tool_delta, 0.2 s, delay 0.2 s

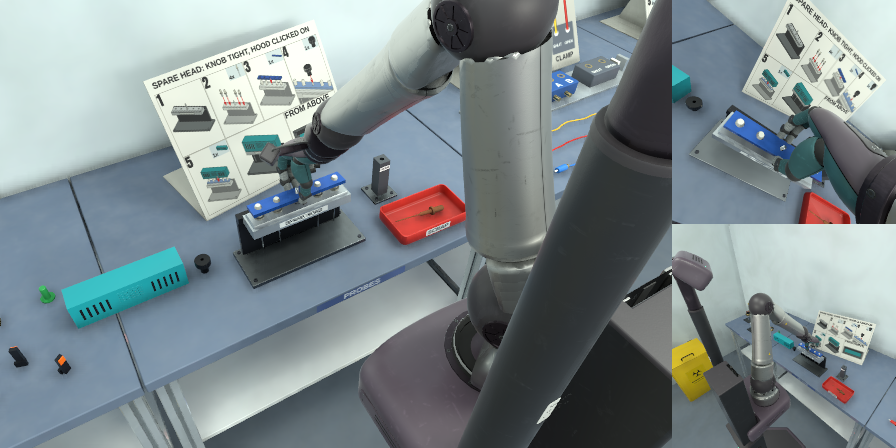R -65 645 722, -2 100 -3, -52 1 86, 25, tips 14 27 124, 24 67 125, 6 68 125, -10 43 56, -22 42 51. Base. Camera 1657, 1 71 70, 100 -1 0

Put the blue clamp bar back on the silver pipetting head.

R500500511500500500485t501514497i499493498m500493498r500500500l500500500
